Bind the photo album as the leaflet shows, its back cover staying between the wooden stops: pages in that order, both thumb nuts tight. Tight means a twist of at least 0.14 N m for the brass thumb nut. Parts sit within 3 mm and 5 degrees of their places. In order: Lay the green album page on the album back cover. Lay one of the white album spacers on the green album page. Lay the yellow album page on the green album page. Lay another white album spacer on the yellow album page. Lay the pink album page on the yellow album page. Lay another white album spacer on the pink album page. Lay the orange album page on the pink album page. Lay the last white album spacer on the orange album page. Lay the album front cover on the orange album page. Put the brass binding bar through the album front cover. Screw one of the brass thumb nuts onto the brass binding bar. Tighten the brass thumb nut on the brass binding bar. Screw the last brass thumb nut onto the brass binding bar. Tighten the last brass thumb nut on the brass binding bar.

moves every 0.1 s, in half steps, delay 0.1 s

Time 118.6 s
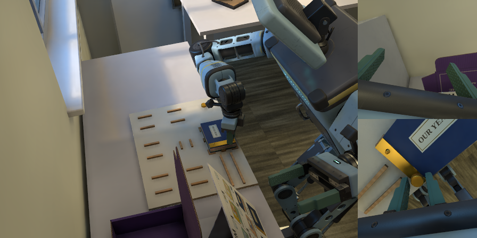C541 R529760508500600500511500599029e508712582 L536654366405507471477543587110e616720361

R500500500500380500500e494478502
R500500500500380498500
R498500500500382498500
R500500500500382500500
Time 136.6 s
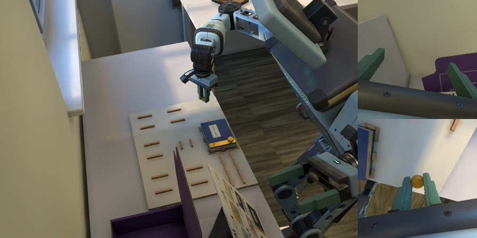C541 R507754559500600500421500562021e538699629 L536654366405507471477543587110e616720361

R503502456500424500500
R503502456498424498500e465504469
R503500456498424498500
R503500456500426500500
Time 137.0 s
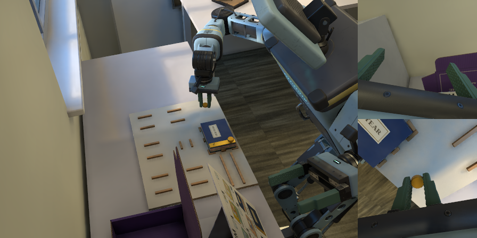C541 R508754550500600500400500510021e531701623 L536654366405507471477543587110e616720360

R503500454500426500500
R503502454500424500500
R503502456500424500500
R505500458500424500500
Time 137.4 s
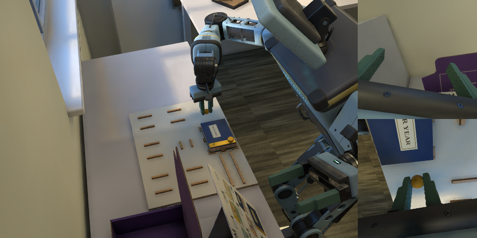C541 R509755540500600500411500455021e524703615 L536654366405507471477543587110e616720360

R503500456498424500500e471496461
R503502456498426498500
R503502456500424498500
R503500456500424500500
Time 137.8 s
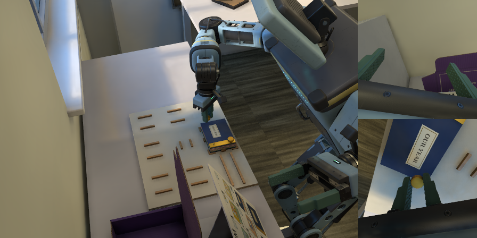C541 R509755531501600500448500414021e517704607 L536654366405507471477543587110e616720360

R503500456500424500500
R503500456500426500500
R505502456500424500500
R503502456500424500500
